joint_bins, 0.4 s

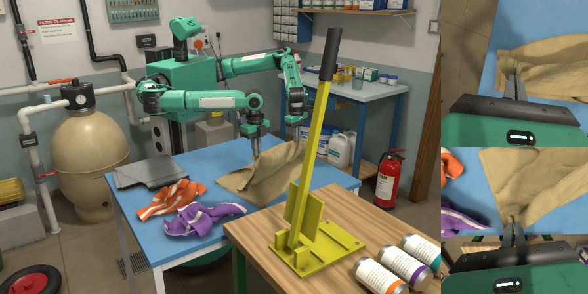R joints 100 35 -99 74 -83 87 -132, 724 -249 1003, 5 -1 -100, 17 98 0, 5. L joints 103 20 -114 77 104 -72 43, 699 97 932, 6 0 -100, -17 -99 -1, 4. Torso joints 596. Base. Camera 1472 -1247 1586, -63 67 -41, 74 67 -5

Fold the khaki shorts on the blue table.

112 114 125 97 126 119 110 0 119 121 126 111 131 128 119 0 128 128 128 128
